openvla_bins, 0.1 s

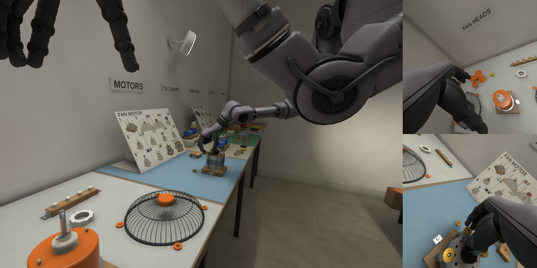R 32 81 889, -4 98 21, -100 -5 4, 19, tips 14 30 124, 22 64 125, 5 62 124, -12 42 56, -28 39 51. L -142 -88 223, -5 98 20, 100 4 5, 96, tips 15 12 123, 26 -105 124, 5 -106 125, -16 -106 122, -40 -102 103. Base. Camera 360, 5 -98 -20

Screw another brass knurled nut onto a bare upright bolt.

128 128 128 130 93 121 49 128 128 128 128 128 128 128 128 128 128 128 128 128 128 128 128 128 128 128 128 128 255 128 128 128 128 128 128 128 128 128 128 128 128 128 128 128 128 128 128
